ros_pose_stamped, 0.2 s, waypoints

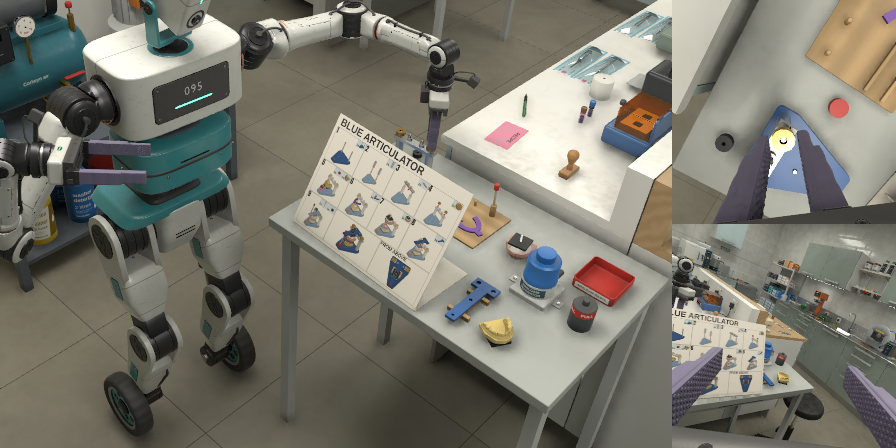R 341 -254 1247, 59 80 -7, 79 -57 23, 128. L 384 580 966, 0 1 -100, 69 -73 0, 29. Base. Camera 1530 -913 2218, -54 54 -64, 68 73 5
right_pose: {position: {x: 0.3405, y: -0.2541, z: 1.2475}, orientation: {x: -0.611, y: -0.402, z: -0.640, w: 0.235}}
right_gripper: {position: 0.1280}
left_pose: {position: {x: 0.3841, y: 0.5804, z: 0.9662}, orientation: {x: -0.930, y: -0.369, z: -0.003, w: 0.002}}
left_gripper: {position: 0.0290}
base: {forward: 0.0000, left: 0.0000, turn_left: 0.000}

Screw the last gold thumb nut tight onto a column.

right_pose: {position: {x: 0.3402, y: -0.2545, z: 1.2474}, orientation: {x: -0.611, y: -0.402, z: -0.640, w: 0.235}}
left_pose: {position: {x: 0.3841, y: 0.5803, z: 0.9655}, orientation: {x: -0.702, y: -0.712, z: -0.002, w: 0.003}}
base: {forward: 0.0000, left: -0.0001, turn_left: 0.000}
